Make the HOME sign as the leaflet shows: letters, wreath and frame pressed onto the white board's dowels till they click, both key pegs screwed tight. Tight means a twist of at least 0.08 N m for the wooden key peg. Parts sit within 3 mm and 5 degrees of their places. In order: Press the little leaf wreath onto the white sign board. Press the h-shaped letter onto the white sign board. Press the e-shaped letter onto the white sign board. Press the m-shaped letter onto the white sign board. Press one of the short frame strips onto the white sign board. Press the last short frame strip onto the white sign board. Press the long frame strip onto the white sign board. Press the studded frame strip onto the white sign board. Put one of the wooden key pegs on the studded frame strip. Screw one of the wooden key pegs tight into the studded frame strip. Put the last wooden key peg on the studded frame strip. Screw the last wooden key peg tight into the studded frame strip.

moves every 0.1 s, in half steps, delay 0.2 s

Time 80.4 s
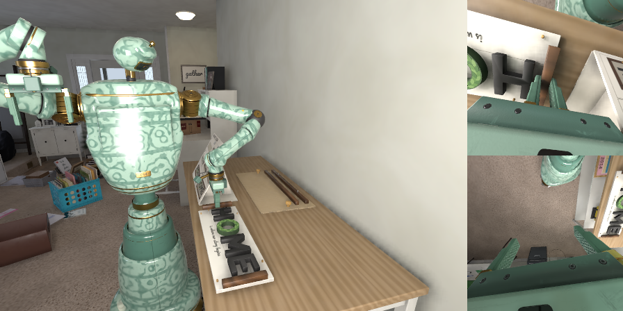C517 R367527418500600500592500540110e300498419 L481633487500600500476500597017e527542531

L501514502
L500514500
L500518500
L500520500
hold
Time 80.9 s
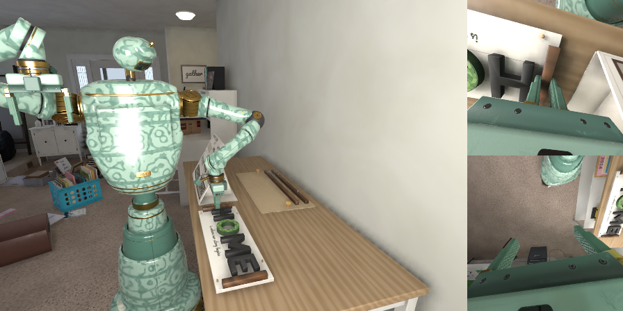C517 R367527418500600500592500540110e300498419 L481635487500600500476500597017e527543530

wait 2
L501512502
L501506502500500500510
L501504502500500500506
L500502500
hold
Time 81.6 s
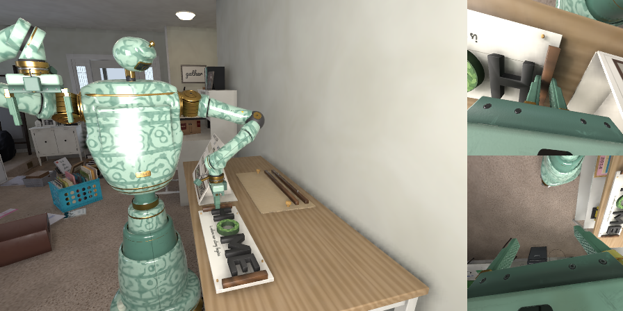C517 R367528418500600500592500540110e300498419 L481635487500600500476500597027e526543530

L498494501
L500480500
L506462500500496500500
L535450504500486500500
L570450510500472500507
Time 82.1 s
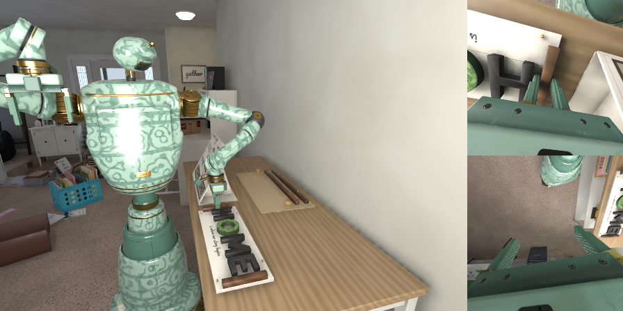C517 R367527418500600500592500540110e300498419 L481633487500600500476500597023e527541532

L603468516500460500500
L625488518500452500500
L633500517500448500500
L633500517500448500500
L634500519499448498500
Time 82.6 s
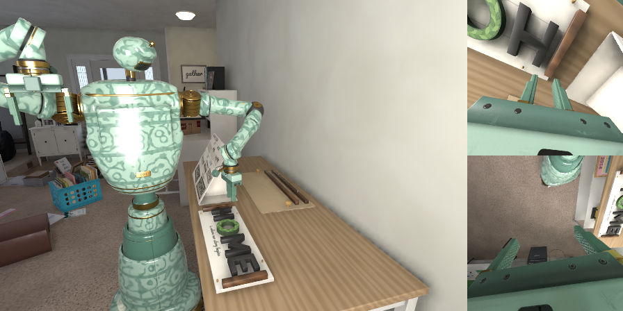C517 R367527418500600500592500540110e300498419 L505625490500600500447500585030e526531549

L634500519499448498500
L634500519501448497500
L633498517501448497500
L633498515499448498500
L632500520499446498500
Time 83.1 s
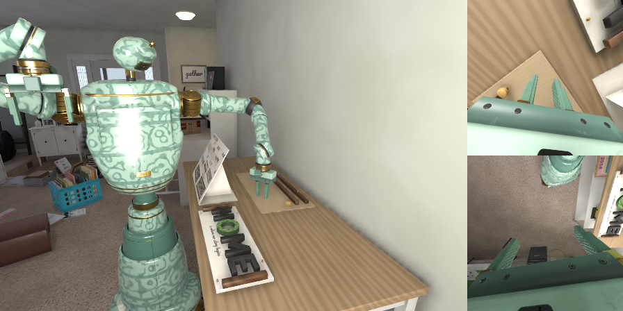C517 R367527418500600500592500540110e300498419 L539625494500600500414500551030e526529552

L628500529499444498500
L614500544501442497500e506508467
L571498568501446497500
L524498585501452497500
L495506579499464498500
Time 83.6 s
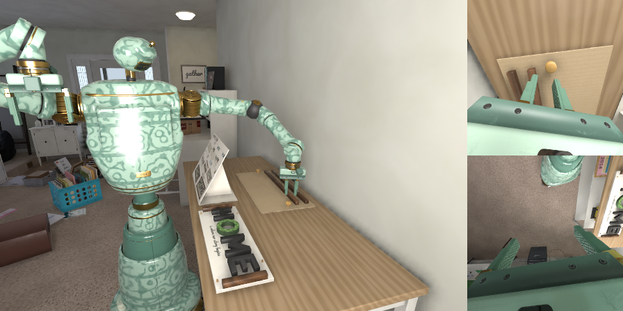C517 R367527418500600500592500540110e300498419 L572625502500600500400500503030e527531546

L490510555499478498500
L494512527500490500500
L496512508
L498508501
hold
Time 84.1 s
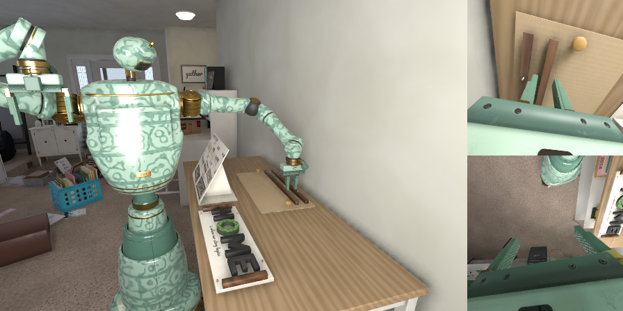C517 R367527418500600500592500540110e300498419 L572627516500600500402500480030e525529553

L500500500
hold
hold
L500500500
hold
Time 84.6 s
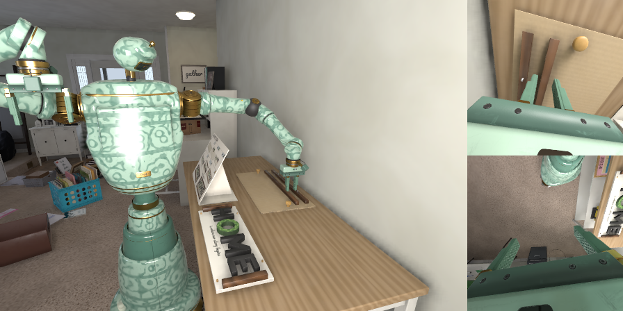C517 R367527418500600500592500540110e300498419 L572628516500600500402500480030e526529553

hold
L496500514
L492500530
L486502555
L482502577
L480504590500498500500
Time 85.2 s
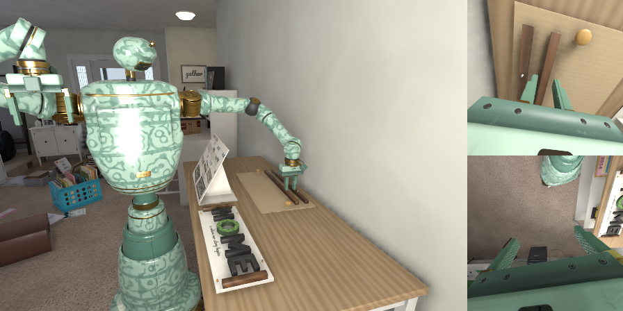C517 R367527418500600500592500540110e300498419 L570628522500600500402500480030e524528557

L478504593
L477504593
L477504587501500502500
L483514568
L489524545
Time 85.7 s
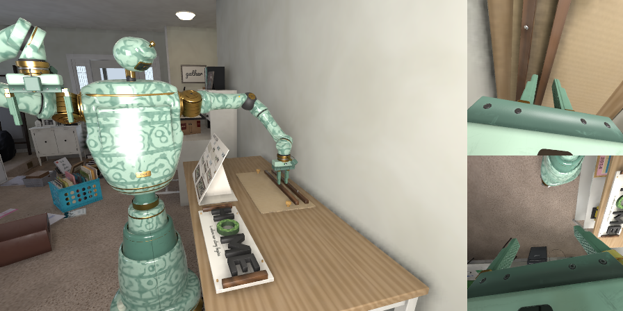C517 R367527418500600500592500540110e300498419 L565630545500600500402500479030e520522568

L494530523
L499530509
L500520500
L500508500
hold
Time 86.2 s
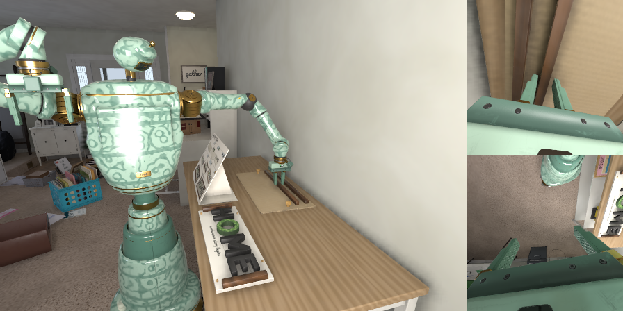C517 R367527418500600500592500540110e300498419 L564636551500600500402500479030e521524566

L498500501
L500500500500500500470
hold
hold
hold
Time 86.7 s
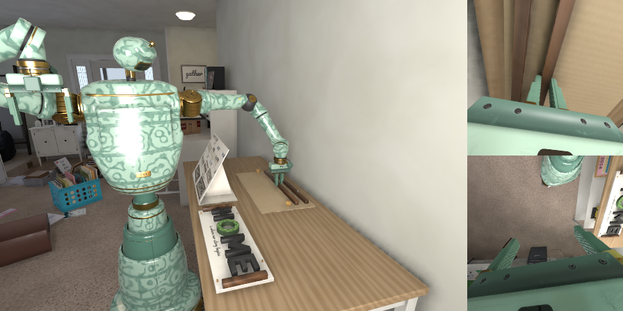C517 R367527418500600500592500540110e300498419 L563637551500600500402500479017e521524565

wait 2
L500480500
L498460494
L485444471
L471442442e480472531
L459460410499498498500
L452486387
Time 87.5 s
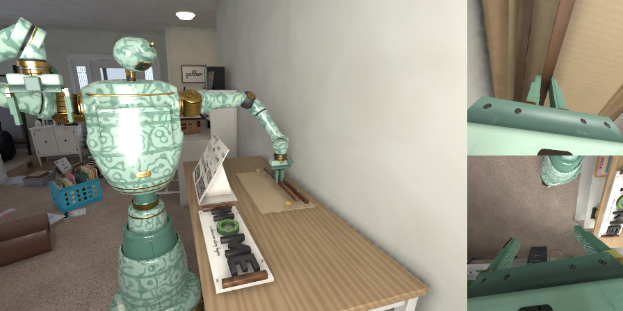C517 R367527418500600500592500540110e300498419 L562628547500600500402500479017e518519571

L445502377
L444502375
L444502375
L445502377
L445502377498498501500
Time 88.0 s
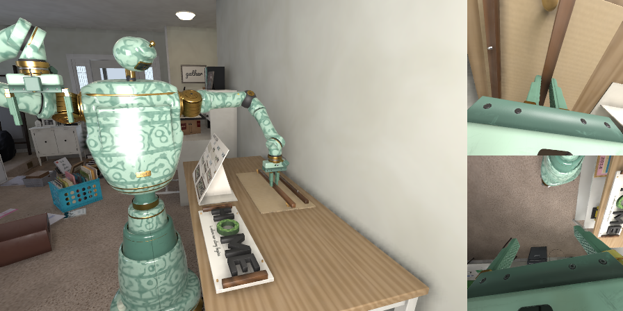C517 R367527418500600500592500540110e300497419 L548625518500600500402501478017e522522564

L445502377
L445502377
L445500377
L445500377e512538404
L445502377
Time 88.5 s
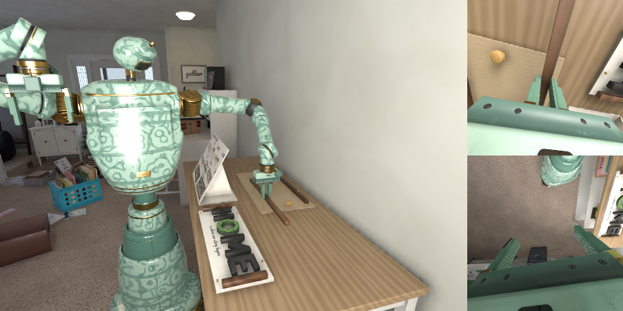C517 R367527418500600500592500540110e300497419 L534626486500600500403500477017e527533545

L445502377499498498500
L444502379
L448500386
L455500401
L467506427498500501500
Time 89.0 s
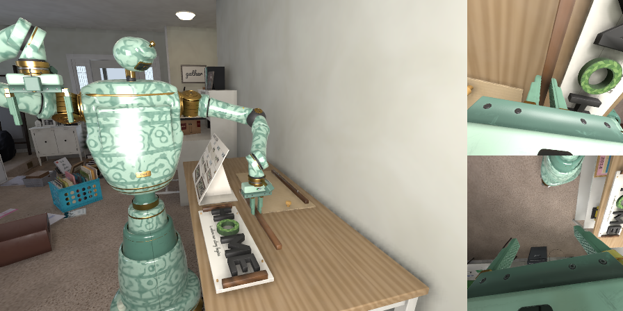C517 R367527418500600500592500540110e300498419 L519626454500600501403500476017e526542518

L479510452
L489512478
L496510495
hold
L501502502
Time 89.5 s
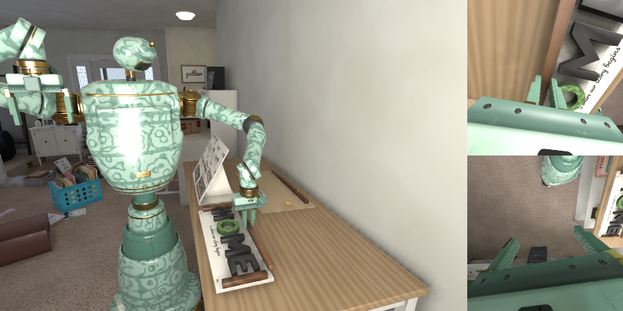C517 R367527418500600500592500540110e300498419 L513629440500600500403500476017e522546507

hold
hold
L498500501
hold
hold
hold
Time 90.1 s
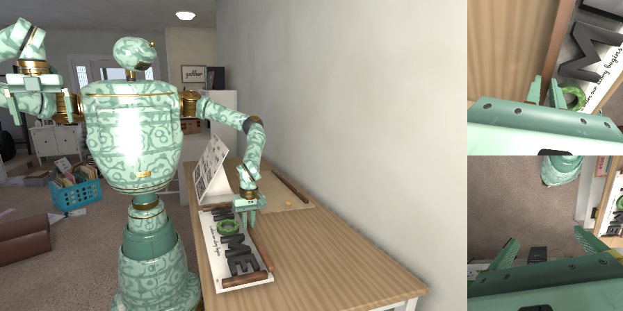C517 R367527418500600500592500540110e300498419 L513630440500600500403500476017e522546507

L503502501500498500500
L503506503
L501512502
L498514501
L496510499
L493504498
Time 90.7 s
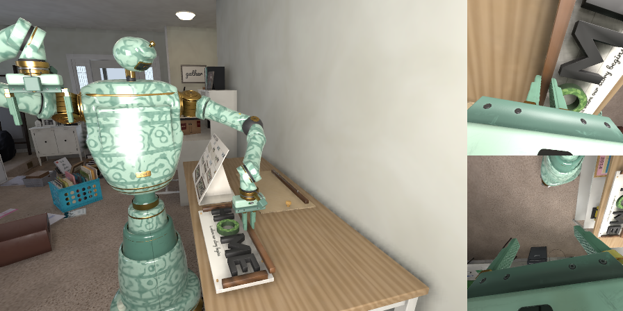C517 R367527418500600500592500540110e300498419 L513632440500600500403500475017e521547507

L494506500
L496510499
L498514501
L497516503
L497512503
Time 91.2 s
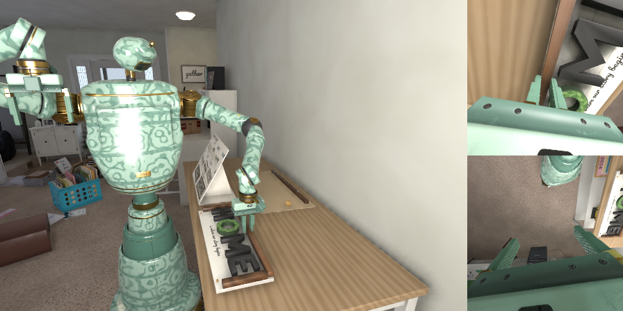C517 R367527418500600500592500540110e300498419 L512633440500600500403501476017e521548506

L497510503
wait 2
L497514503
L497518503
L497522503
L497526503
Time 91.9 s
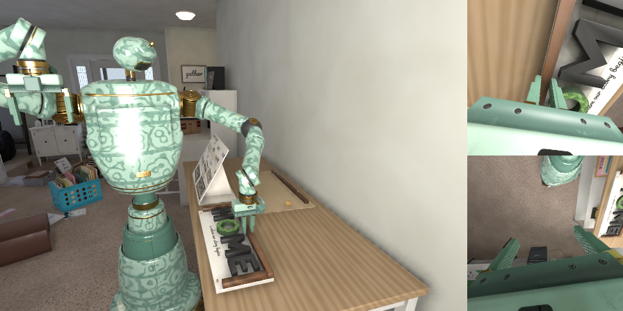C517 R367527419500600500592500540110e300498419 L512634440500600500403500476017e521549506

L497526503
hold
hold
L497514503
L495506504503500501510
L495504504503500501506
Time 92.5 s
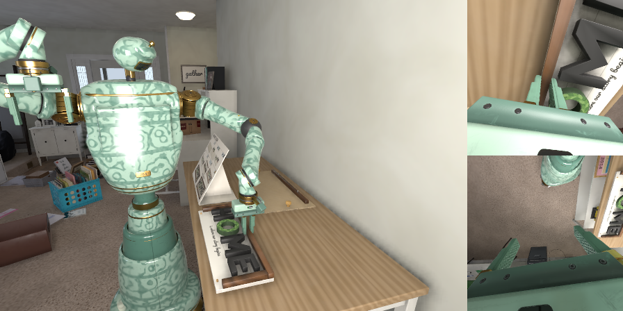C517 R367527419500600500592500540110e300498419 L512634440501600499403500475017e521549506

hold
hold
hold
hold
L500496500
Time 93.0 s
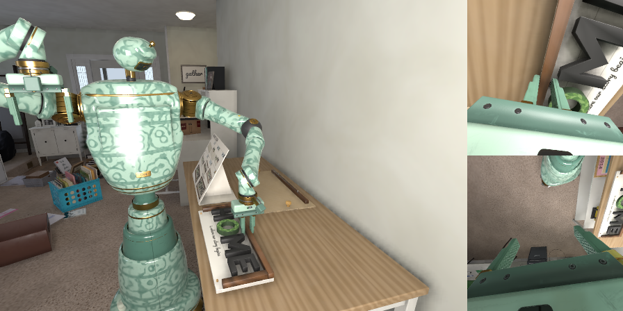C517 R367527418500600500592500540110e300498419 L512635440500600500403500476023e520549506

L500480500
L504462505
L523450526
L548450552500500500507
L570468577
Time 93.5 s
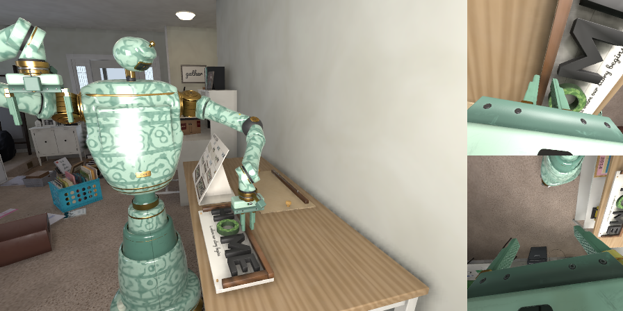C517 R367527418500600500592500540110e300498419 L514628442500600500403500476023e523545509

L582488590
L587500597500502500500
L587500599
L588498601
L587498599503502501500
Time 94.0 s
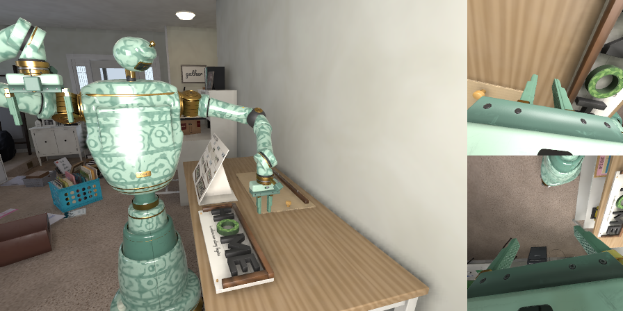C517 R367527418500600500592500540110e300498419 L534625464500600500403500476030e528538530

L587500599
L587500597500502500500
L587500599
L587498599
L587498599500502500500
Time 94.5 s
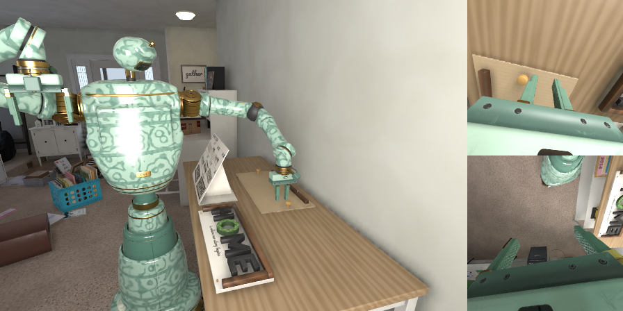C517 R367527418500600500592500540110e300498419 L557625490500600500402500478030e527533545

L587498597
L580498588
L570500577501502497500
L555506556505502484500
L542510539508500472500
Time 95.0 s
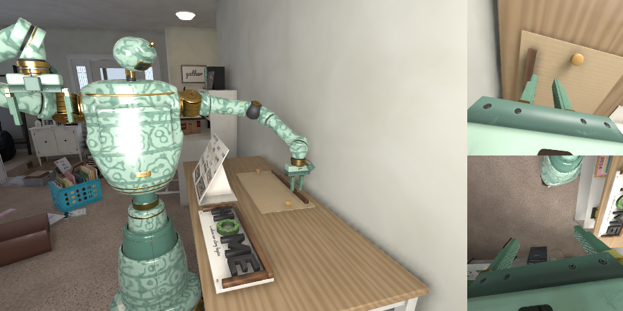C517 R367527418500600500592500540110e300498419 L579625513500600500402500479030e526533548

L521510521506500477500
L506508506
L500506500
L499506498
hold
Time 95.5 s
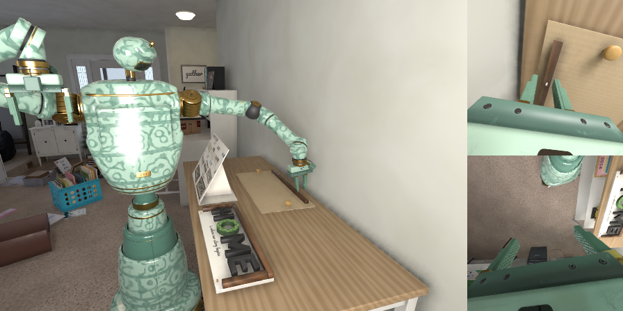C517 R367527418500600500592500540110e300498419 L584627518513599503403514479030e526533550

hold
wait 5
L495500512
L492500528
L486502555
L480502577
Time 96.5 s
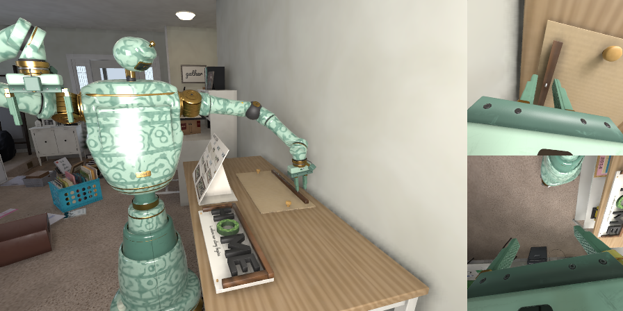C517 R367527418500600500592500540110e300498419 L584628520513599503403514479030e526532551

L478502591
L477502593499500503500
L475504594
L475504589
L482512570
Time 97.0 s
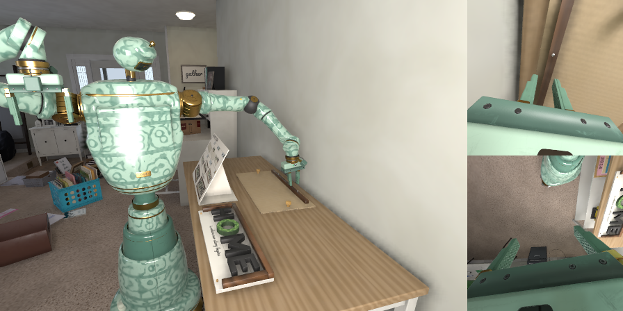C517 R367527418500600500592500540110e300498419 L579629540513599503403513479030e523524562

L489522545
L494530523
L498530507
L498522501
hold
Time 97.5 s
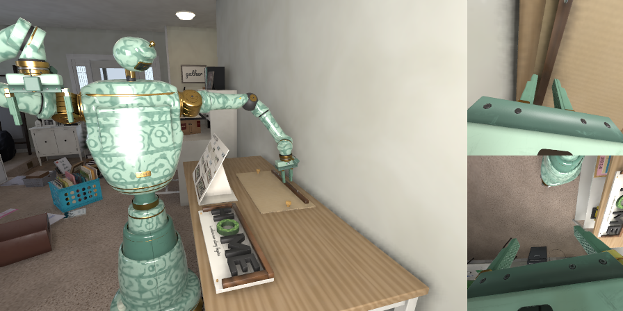C517 R367527418500600500592500540110e300498419 L576634554512599503403513479030e522525562

L500502500
L500500500
hold
L500498500500500500470
hold
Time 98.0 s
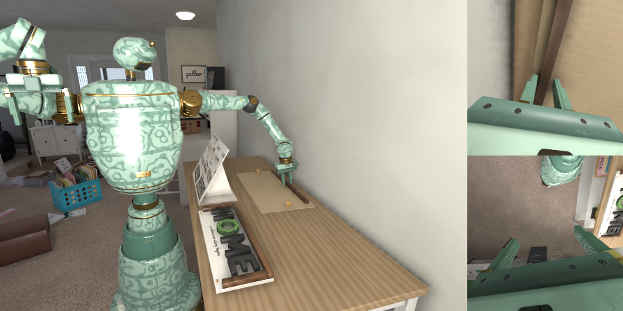C517 R367527418500600500592500540110e300498419 L576636554512599503403513479030e523526562

hold
hold
hold
hold
L498480501
L497460497499500504500
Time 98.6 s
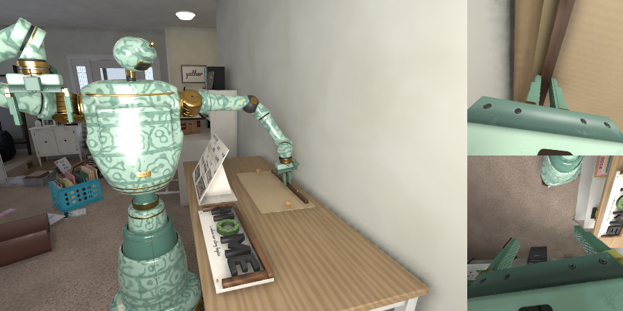C517 R367527418500600500592500540110e300498419 L576636553512599503403513479017e523526562

L487442471497500516500
L473442439493500525500
L465460406495498518500
L459484383
L458498371
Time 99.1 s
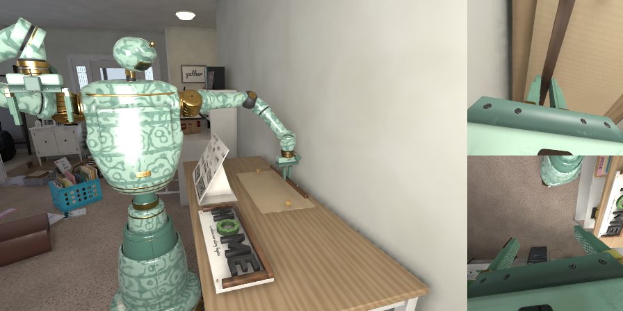C517 R367527418500600500592500540110e300498419 L571625543501600500402501479017e521520564

L458500371
L458500373
L458500373498498501500
L458500373
L459500375
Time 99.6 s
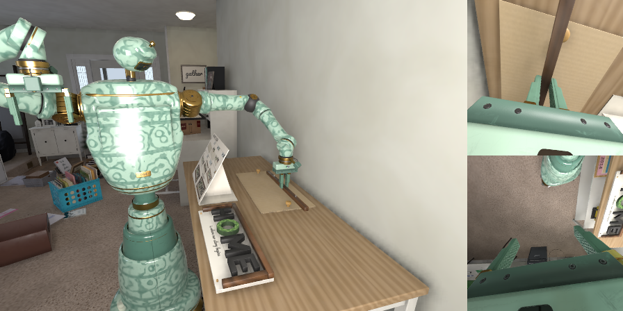C517 R367527418500600500592500540110e300498419 L560624509500600500403500478017e524527557

L459500375
L459500375e510542424
L458500373499498498500e507538414
L456500373
L453500376
